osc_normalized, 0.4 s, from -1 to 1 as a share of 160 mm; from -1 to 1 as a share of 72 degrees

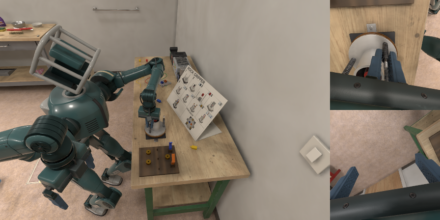R 317 -361 333, 0 0 -100, 0 100 0, 110. L 345 121 97, -1 0 -100, -99 -13 1, 13. Base. Camera 606 -522 820, -20 73 -66, 96 29 3

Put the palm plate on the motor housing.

[0.000, 0.000, 0.000, 0.000, 0.000, 0.000, -1.00, 0.000, 0.001, -0.010, 0.000, 0.000, 0.000, 0.51, 0.000, 0.000, 0.000]
